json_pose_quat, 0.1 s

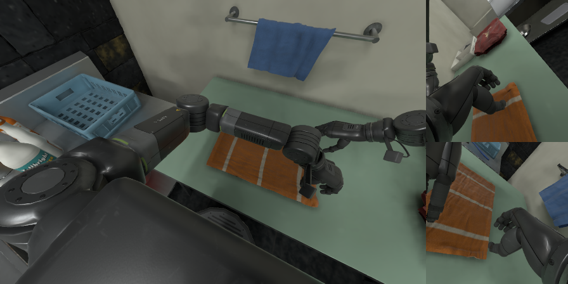R 512 -205 105, 3 11 -99, 20 97 11, 41, tips 15 19 124, 21 75 125, 4 75 125, -13 75 122, -28 77 109. L 334 -201 104, 2 -10 -100, -15 98 -10, 41, tips 15 -19 124, 21 -75 125, 4 -75 125, -13 -75 122, -28 -78 109. Base. Head 26 54. Camera 75 28 576, 49 25 -83, 43 -90 -2
{"right": {"position": [0.512, -0.205, 0.105], "rotation": [0.007, 0.104, 0.993, 0.054], "gripper": 0.041, "thumb": [0.015, 0.019, 0.124], "index": [0.021, 0.075, 0.125], "middle": [0.004, 0.075, 0.125], "ring": [-0.013, 0.075, 0.122], "little": [-0.028, 0.077, 0.109]}, "left": {"position": [0.334, -0.201, 0.104], "rotation": [0.006, -0.076, 0.996, -0.050], "gripper": 0.041, "thumb": [0.015, -0.019, 0.124], "index": [0.021, -0.075, 0.125], "middle": [0.004, -0.075, 0.125], "ring": [-0.013, -0.075, 0.122], "little": [-0.028, -0.078, 0.109]}, "base": [0.000, 0.000, 0.000], "head": [0.449, 0.949]}

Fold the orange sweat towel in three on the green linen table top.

{"right": {"position": [0.512, -0.170, 0.106], "rotation": [0.004, 0.099, 0.994, 0.042], "gripper": 0.042, "thumb": [0.015, 0.020, 0.124], "middle": [0.004, 0.076, 0.125]}, "left": {"position": [0.331, -0.166, 0.106], "rotation": [0.006, -0.072, 0.997, -0.039], "gripper": 0.042, "thumb": [0.015, -0.018, 0.124], "index": [0.021, -0.076, 0.125], "middle": [0.004, -0.076, 0.125], "ring": [-0.013, -0.076, 0.122]}}
